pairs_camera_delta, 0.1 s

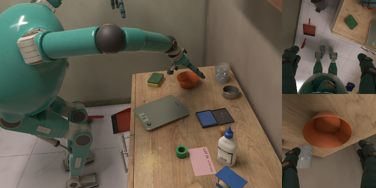R 225 -107 1229, 51 39 77, -68 -37 63, 126, tips 0 -75 146, 12 73 147, -12 73 147. L -101 -387 1212, 11 80 59, 31 53 -78, 126, tips 0 75 145, 12 -74 147, -12 -74 147. Camera 738, -11 -80 -59

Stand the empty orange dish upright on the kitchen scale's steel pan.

R: position x=-1 y=+8 z=+4 grip=-2 thumb thumb_x=+0 thumb_y=+3 thumb_z=+1 index index_x=+0 index_y=-2 index_z=+1 middle middle_x=+0 middle_y=-2 middle_z=+1
